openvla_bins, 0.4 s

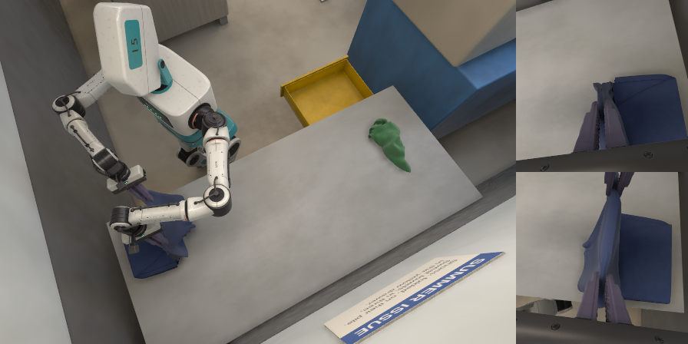R -444 111 1159, 26 59 76, -90 43 -2, 11. L -366 272 1103, 22 50 84, -90 43 -2, 9. Base. Camera 2154, -2 -33 -94

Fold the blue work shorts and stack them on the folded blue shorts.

142 111 134 129 128 127 11 143 111 133 128 128 128 12 151 128 128
